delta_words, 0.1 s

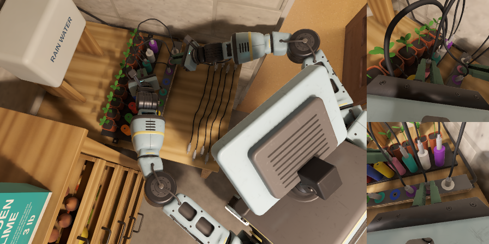R -94 974 550, -80 57 20, 25 0 97, 12. L -221 934 473, -23 52 83, 96 0 27, 12. Base. Camera 1030, -5 96 26, 100 5 0

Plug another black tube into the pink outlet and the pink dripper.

R right 1 down 6 tipright 1 close 12 L right 1 down 28 near 1 tipnear 4 tipright 1 close 12 B500500500
